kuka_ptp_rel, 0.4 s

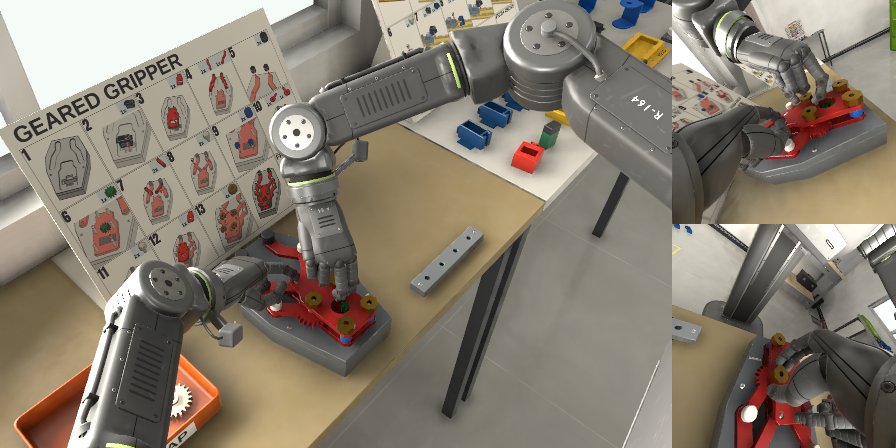R joints 102 23 -121 74 145 -80 -113, 490 -94 76, 0 0 -100, -84 55 0, 27, tips 13 20 104, 20 59 105, 5 59 105, -8 34 55, -19 33 50. L joints 80 26 -94 74 132 -48 -49, 540 -15 55, -21 -27 -94, -21 95 -23, 0, tips 28 -65 79, 25 -93 102, 5 -34 54, -8 -31 50, -19 -31 46. Torso joints 605. Base. Camera 200 316 701, 40 -56 -72, -80 -59 1

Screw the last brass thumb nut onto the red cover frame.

R: PTP_REL {A1 -0.15, A2 0.11, A3 0.02, A4 0.16, A5 0.01, A6 0.51, A7 0.61}
R: GRIP(17.1)
R: SET_thumb({thumb_x 0.4, thumb_y 4.1, thumb_z 0.0})
R: SET_index({index_x 0.0, index_y -5.6, index_z 0.0})
R: SET_middle({middle_x 0.1, middle_y -4.7, middle_z 0.0})
L: PTP_REL {A1 0.00, A2 0.05, A3 0.00, A4 0.06, A5 0.00, A6 0.01, A7 0.00}
